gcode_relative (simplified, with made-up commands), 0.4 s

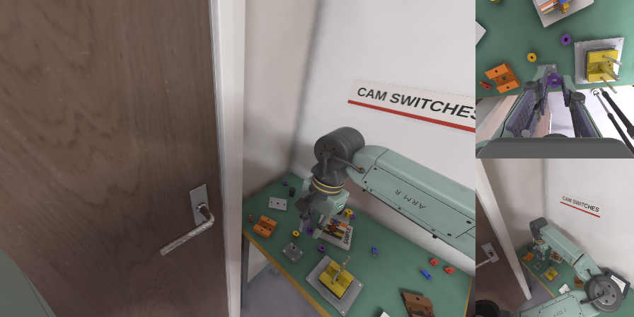R 612 62 115, 1 1 -100, -41 -91 -1, 20. Base. Camera 231 48 547, 70 46 -55, 54 -84 0

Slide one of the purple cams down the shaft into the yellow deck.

G91 G1 X-30.3 Y-68.5 Z10.0 A-0.1 B0.0 C5.3 S15.4
